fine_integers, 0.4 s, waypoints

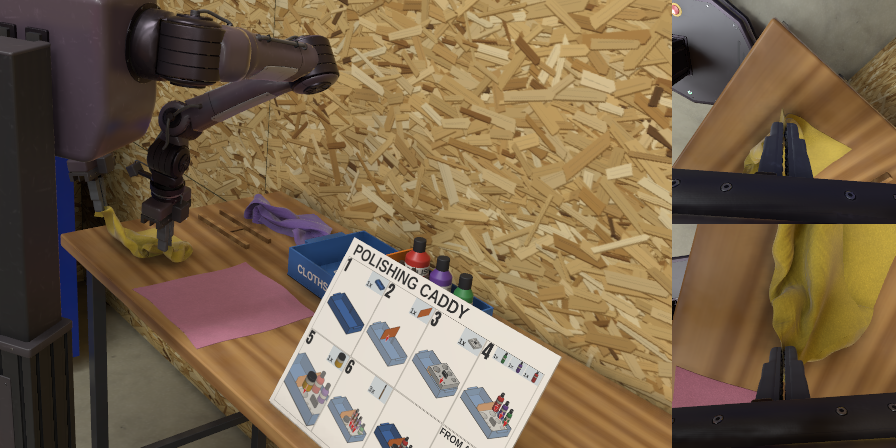R 320 -33 52, 14 12 -98, 99 -8 13, 2. L 368 157 80, 3 -19 -98, 100 6 2, 2. Base. Camera -1156 -914 846, 87 30 -39, 36 -93 8
32004,-3255,5222,22826,21267,2978,220,36790,15665,7998,20445,21712,-1717,241,0,0,0

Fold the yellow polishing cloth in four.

32244,-3272,6714,22596,21570,2964,2289,36507,16072,7359,18716,23189,-1969,71,-7,-24,-5
